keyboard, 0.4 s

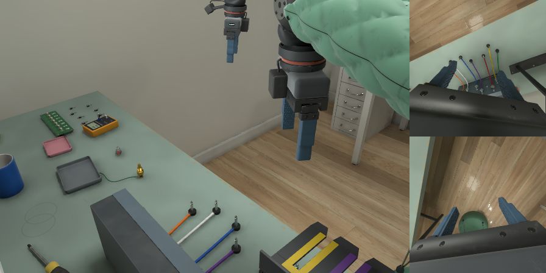R 72 343 1071, -7 100 1, 21 0 98, 85. L 133 293 470, 1 100 0, 4 0 -100, 85. Camera 582, -3 52 85, 100 5 0

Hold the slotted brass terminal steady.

R> a40 f21 s64 i2 q1 j7 x16 L> a79 f19 w54 q27 x16
